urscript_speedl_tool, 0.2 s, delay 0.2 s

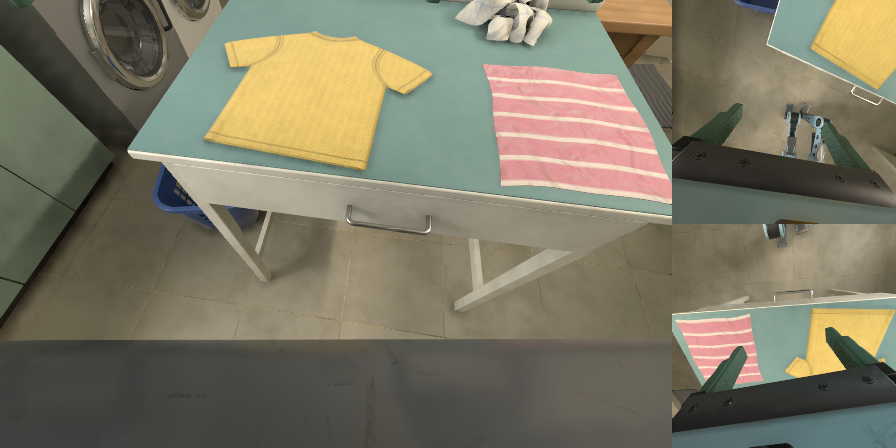R 132 89 249, 0 100 0, -100 0 0, 110. L -265 78 216, 0 100 0, 100 0 0, 110. Base. Head 0 62. Camera 1131, 0 88 47, 100 0 0

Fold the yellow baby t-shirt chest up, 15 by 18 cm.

speedl(in_tool([0.000, 0.000, 0.000, 0.00, 0.00, 0.00]), a=5) # right
rq_move(0) # right
speedl(in_tool([0.000, 0.000, 0.000, 0.00, 0.00, 0.00]), a=5) # left
rq_move(0) # left
set_base([0.145, 0.148, -0.15])
set_head([0.00, 0.00])
